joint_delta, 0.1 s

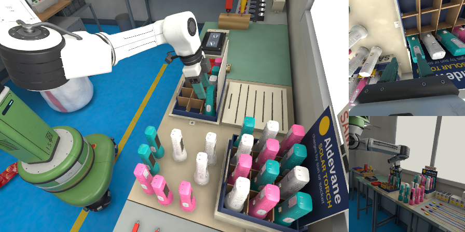R joints 62 86 -109 113 61 -70 80, 868 -135 163, 27 -11 -96, 37 93 0, 51. Torso joints 515. Base. Camera 786 -618 630, -5 63 -78, 99 -6 -11

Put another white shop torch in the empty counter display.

R563518506511574501424500 T502 B500500500
